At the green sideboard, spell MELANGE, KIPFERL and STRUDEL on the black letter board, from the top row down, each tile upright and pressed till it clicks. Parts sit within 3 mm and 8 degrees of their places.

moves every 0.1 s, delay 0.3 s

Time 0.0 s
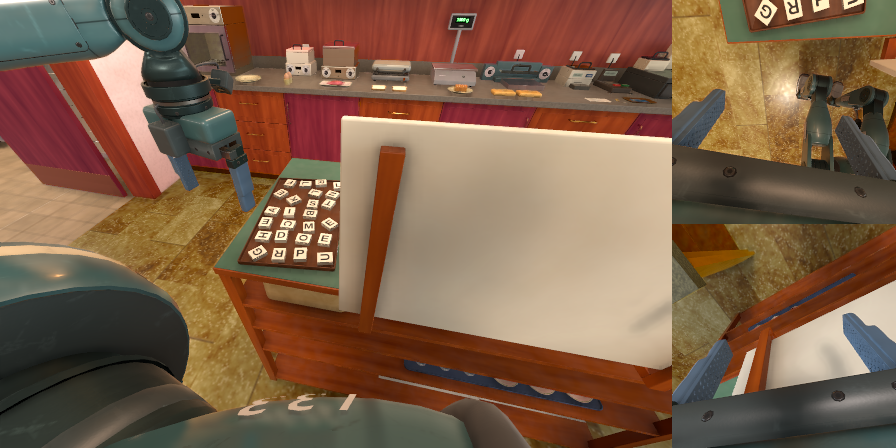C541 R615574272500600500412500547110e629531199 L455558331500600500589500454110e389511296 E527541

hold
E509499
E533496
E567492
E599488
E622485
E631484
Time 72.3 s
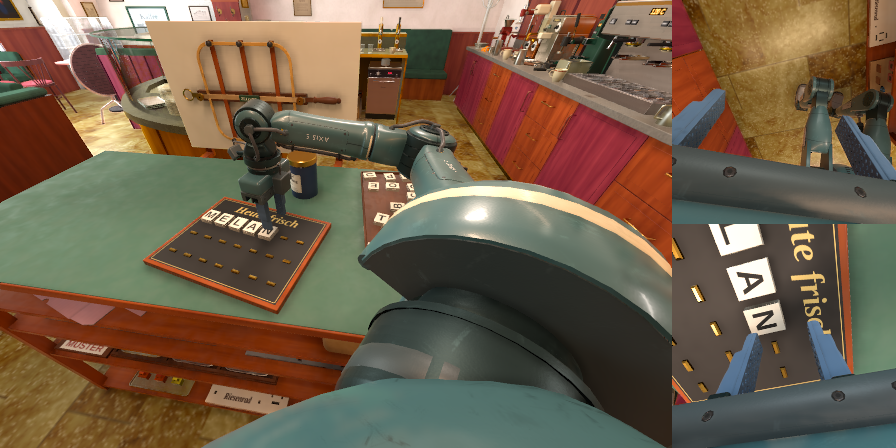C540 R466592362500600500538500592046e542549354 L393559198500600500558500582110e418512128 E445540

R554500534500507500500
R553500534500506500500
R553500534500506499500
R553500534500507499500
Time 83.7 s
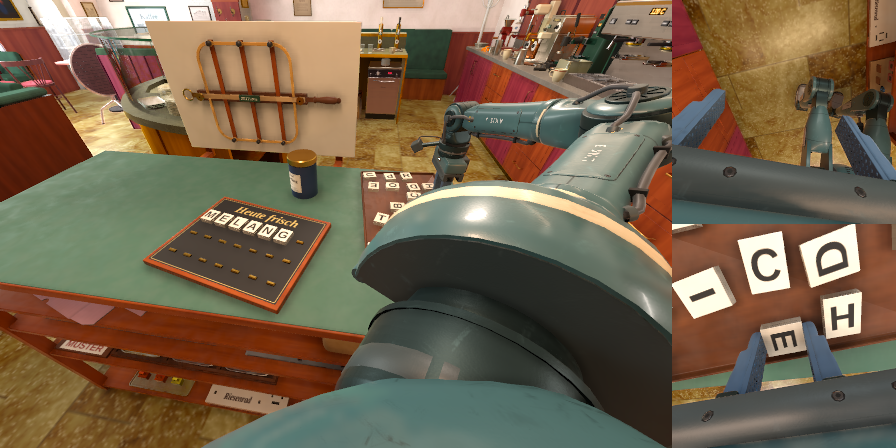C540 R572601397500600500506500600037e589529326 L393559198500600500558500582110e418511128 E445540

R493482497
R485485493500501500500
R472488486500503500500e504498494
R461490480500504500500
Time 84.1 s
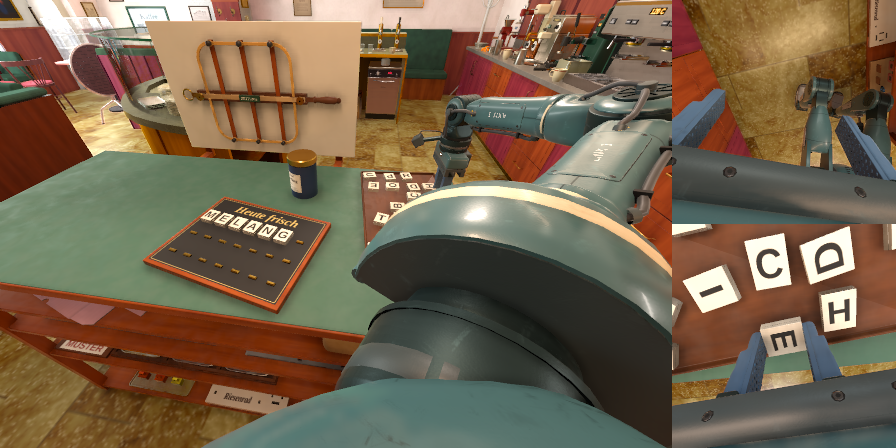C540 R572596396500600500506500600037e589528325 L393559198500600500558500582110e418512128 E445540

R451493475500505500500
R445496472499506500500
R442499471499506501500
R442500471500505501500e491506513
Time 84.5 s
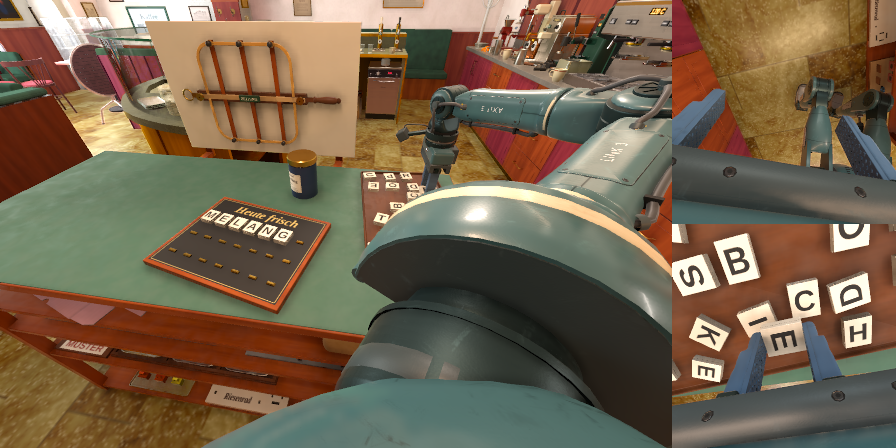C540 R558591390501600500511499599037e591526323 L393559198500600500558500582110e418512128 E445540

R442500471500506500500e489511517
R442500471499506500500e484514522
R442500471499506501500e479517525
R443501471500506501500
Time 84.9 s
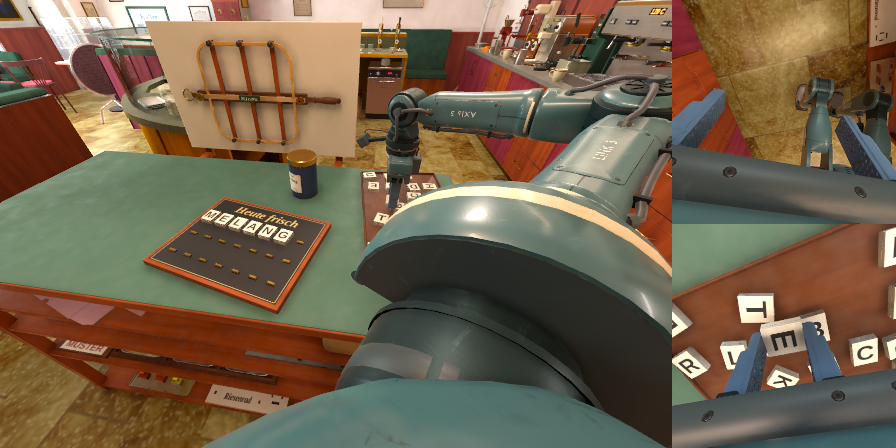C540 R533591377501600501519499598037e588527326 L393559198500600500558500582110e418512128 E445540

R443501472500506500500
R443501472500506500500
R446502473500506500500
R452503476500505500500
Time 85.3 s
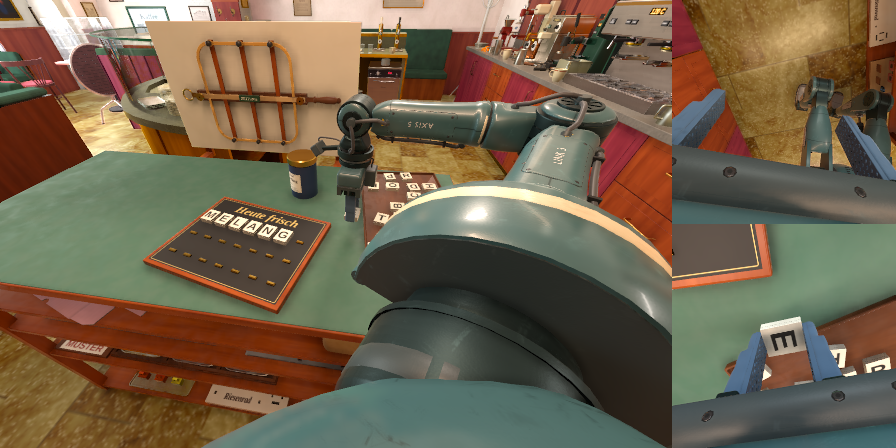C540 R510591366500600500527500596037e580534336 L393559198500600500558500582110e418512128 E445540

R464506483500504500500
R477507489
R490505494
hold
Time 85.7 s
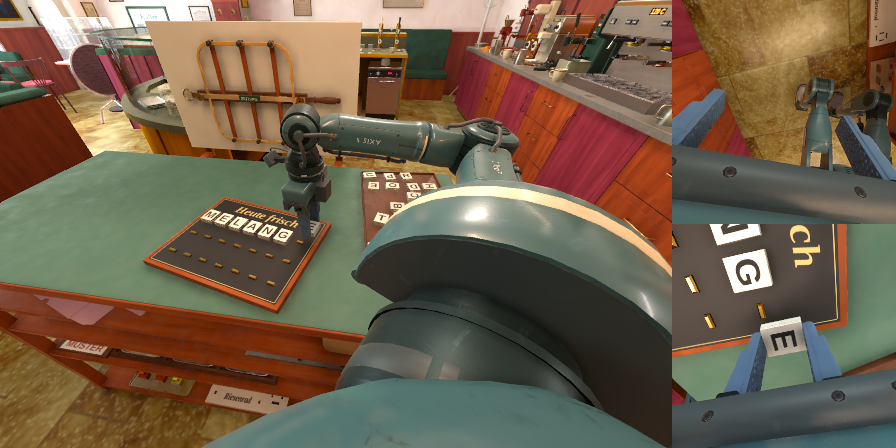C540 R485592354501600500535500594037e561546348 L393559198500600500558500582110e418511128 E445540

R500500500
hold
R500500501
R500505501
R500510501
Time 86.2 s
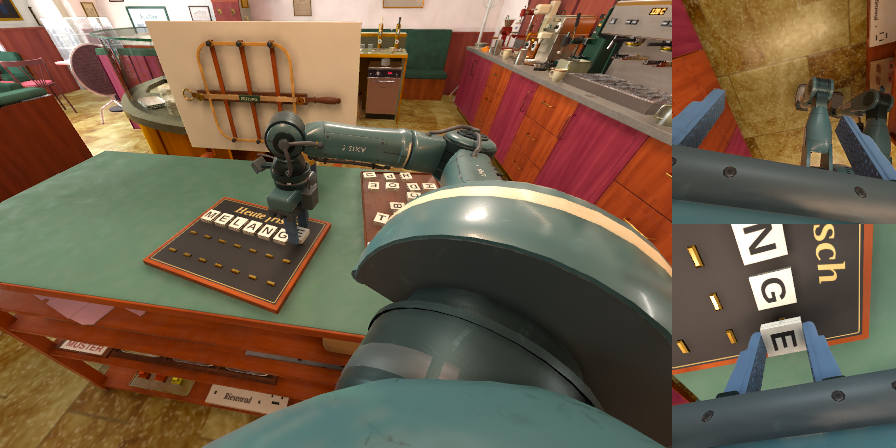C540 R481594352500600500536500593037e555550351 L393559198500600500558500582110e418512128 E445540

R500510500
R500508500
R500510500
R500513500
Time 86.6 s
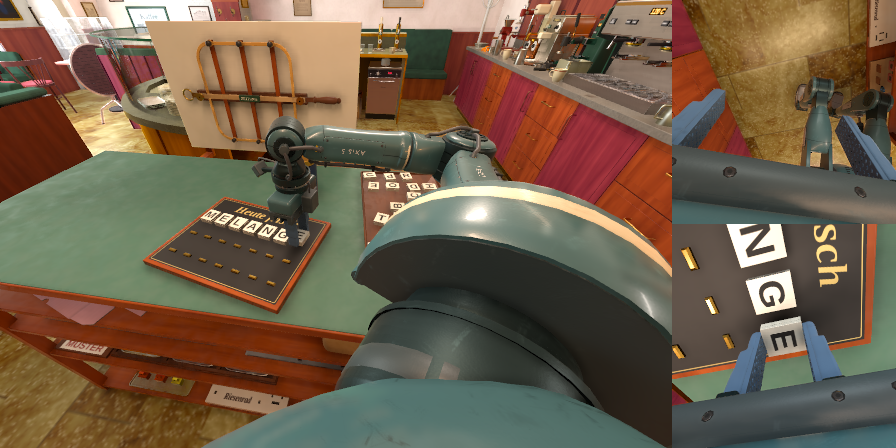C540 R481596352500600500536500593037e555550351 L393559198500600500558500582110e418512128 E445540

R500515501
R500519500
R500520500
hold
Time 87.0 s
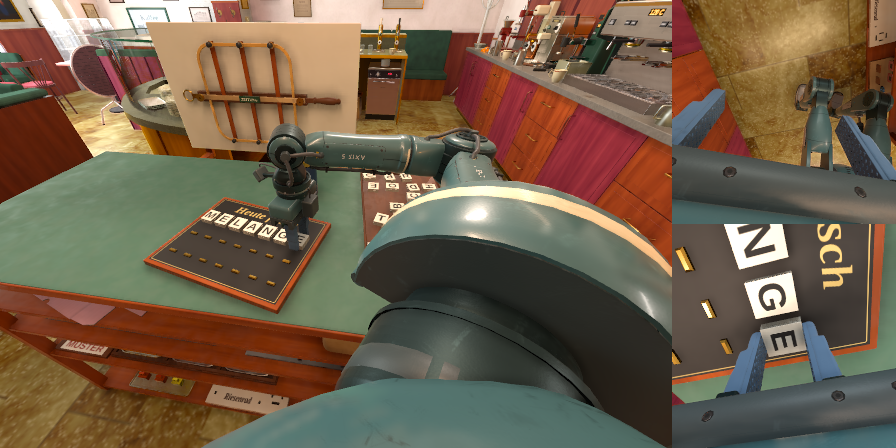C539 R480599353500600501536499593037e555551351 L393559198500600500558500582110e418512129 E445540

hold
R500510501
R500502501499500500510
R500501501
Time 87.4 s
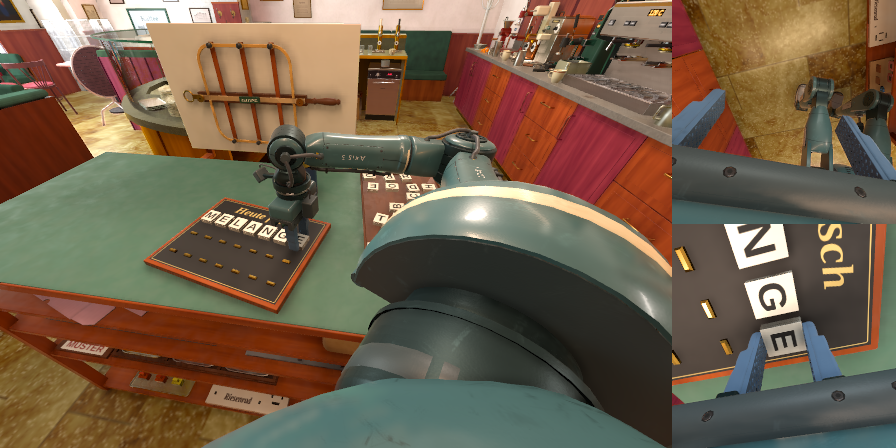C539 R480599353500600501537500593037e555551351 L393559198500600500558500582110e418512129 E445540

R500500501
hold
R500498500
R500492500
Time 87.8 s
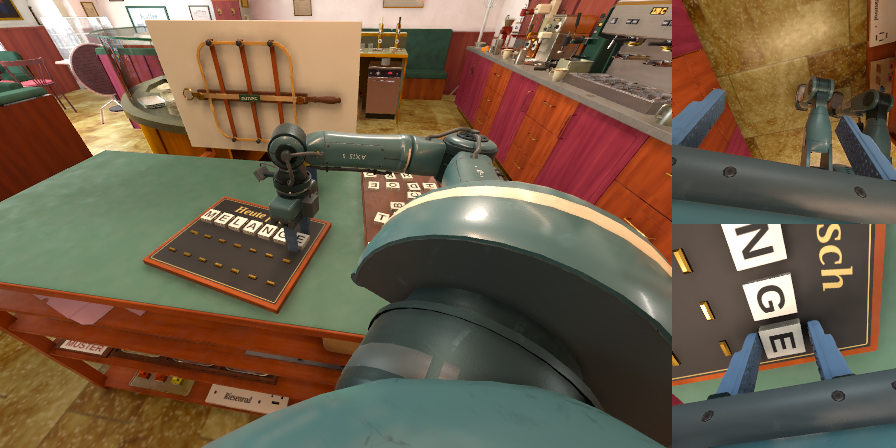C540 R481599352500600500537500593047e556550350 L393559198500600500558500582110e418511128 E445540

R501485500
R506485501500501500500
R515489503500503499500
R527493506500505500500
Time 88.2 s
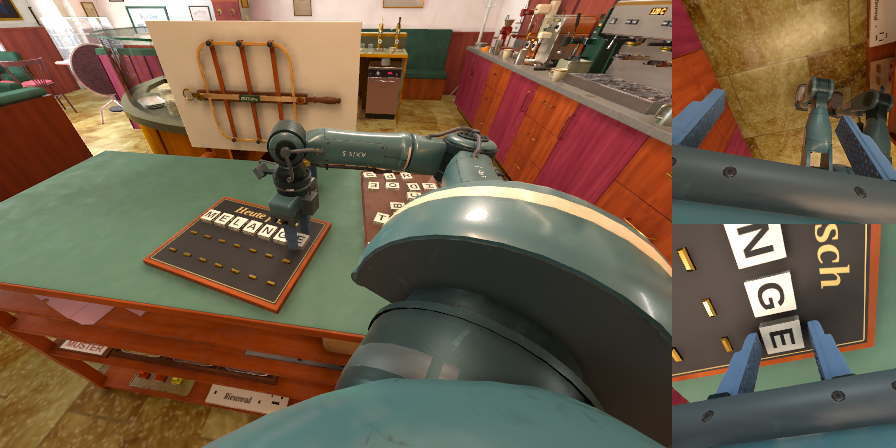C540 R481596352500600500537500593047e556550350 L393559198500600500558500582110e418511128 E445540

R539494509500508500500
R548496511500509500500
R554497512500510500500
R556499513500511500500e543468463
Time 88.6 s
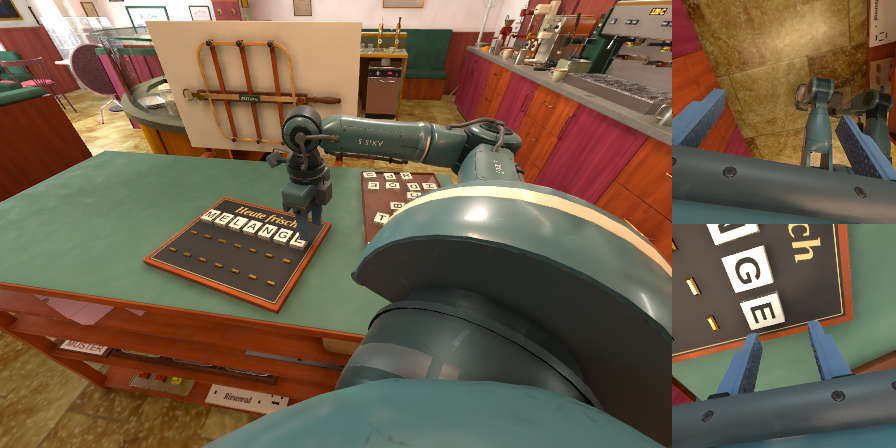C540 R490592354500600500542500591047e562546348 L393559198500600500558500582110e418512128 E445540

R556500513500511500500e536474462
R556500513500511500500e531477461
R556500513500511499500
R556500513500511499500
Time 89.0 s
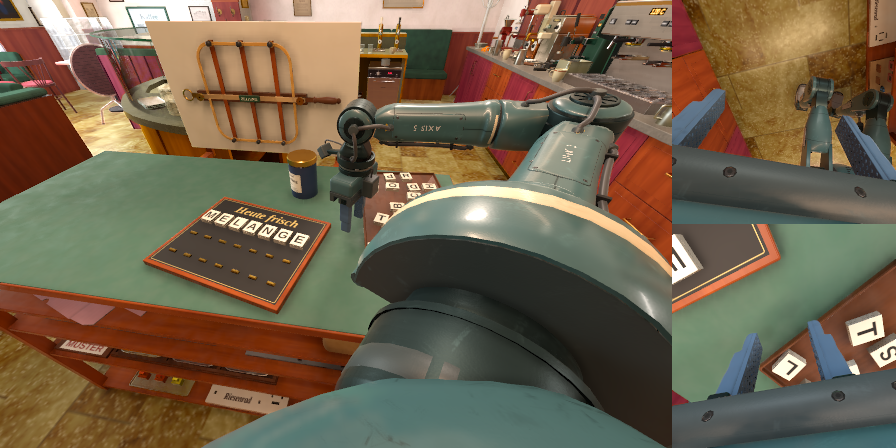C540 R513591359500600500556500583047e581532334 L393559198500600500558500582110e418512128 E445540

R555501512500510500500
R552502512500510500500
R547504511500509500500e509497480
R535507508500507500500
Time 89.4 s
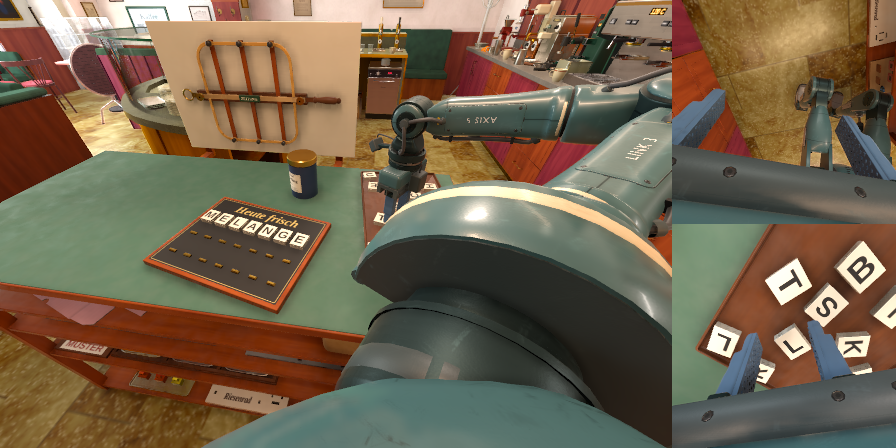C540 R538591365500600500569500573047e593522318 L393559198500600500558500582110e418512128 E445540

R522509505500504499500
R510506503500502499500
R503502501
hold
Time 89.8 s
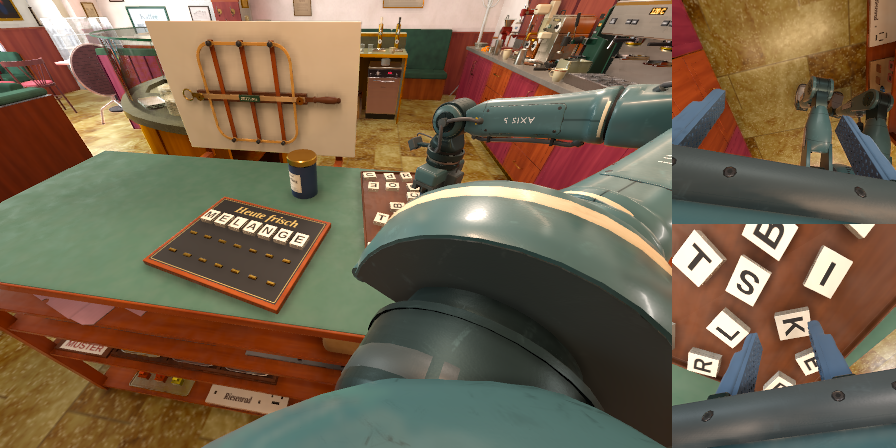C540 R556593368499600500577501564047e597520308 L393559198500600500558500582110e418512128 E445540

hold
R499507501
R499514501500501500500
R500515500
R500512500
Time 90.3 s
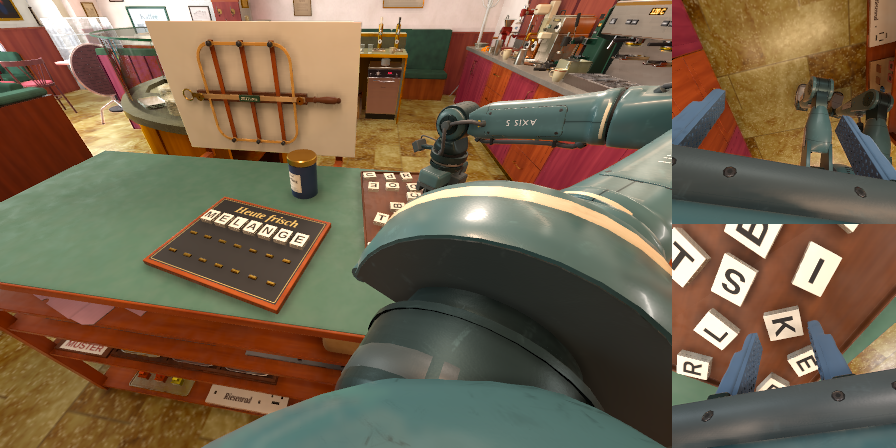C540 R558594369500600500577500563047e597520308 L393559198500600500558500582110e418511128 E445540

R500508500
R500504500500500500480
hold
hold
